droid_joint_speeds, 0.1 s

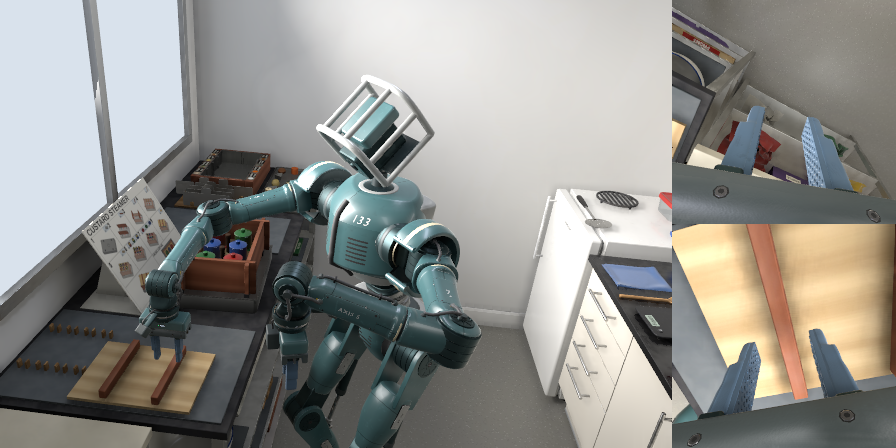R joints 79 18 -88 65 -99 85 -3, 560 -101 892, 0 -1 -100, 77 -63 0, 44. L joints 96 59 -79 101 96 -105 21, 448 302 1087, 0 0 -100, 37 93 0, 34. Torso joints 418. Base. Camera 888 1045 1838, -52 -73 -44, -83 55 6

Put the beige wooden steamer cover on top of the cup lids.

[-0.01, -0.01, -0.01, -0.02, -0.01, -0.01, 0.00, 0.60, 0.00, 0.00, 0.00, 0.00, 0.00, 0.00, 0.00, 0.69, 0.000, 0.000, 0.000, 0.00]
